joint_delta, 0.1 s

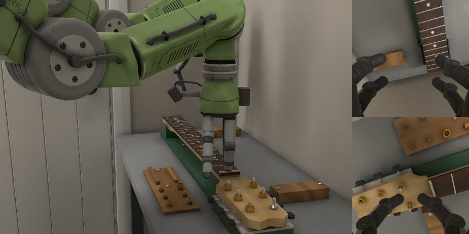R joints -30 -25 62 68 131 132 88, 396 -20 959, 0 -1 -100, 30 95 -1, 126, tips 18 -104 128, 18 103 128, -18 18 147, -18 -18 146. L joints 28 3 45 65 119 149 76, 481 412 1015, 0 0 -100, -97 26 0, 66, tips 19 41 146, 18 -41 146, -18 -41 146, -18 41 146. Torso joints 847. Base. Camera 159 -706 1222, 22 94 -24, 97 -23 0

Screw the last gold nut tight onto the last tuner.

R413478531477515482390500t500500500i500500501m500500500r500500500 L499502498499501499502501t500500500i500499500m500499500r500501500 B500500500
